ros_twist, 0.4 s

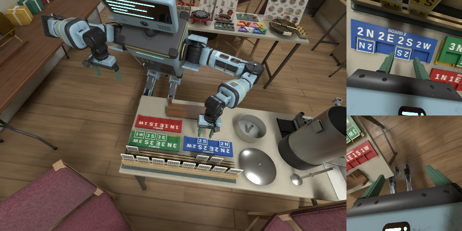R 409 -140 242, 0 0 -100, 0 -100 0, 110. L 483 436 77, 25 5 -97, 18 -98 -1, 51. Base. Camera 923 343 833, -55 -12 -83, -30 95 6

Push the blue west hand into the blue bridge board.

right_twist: {linear: {x: 0.000, y: 0.000, z: 0.000}, angular: {x: 0.00, y: 0.00, z: 0.00}}
right_gripper: {position: 0.110}
left_twist: {linear: {x: 0.179, y: 0.014, z: 0.098}, angular: {x: 0.22, y: -1.12, z: 0.02}}
left_gripper: {position: 0.062}
cmd_vel: {linear: {x: 0.000, y: 0.000}, angular: {z: 0.000}}
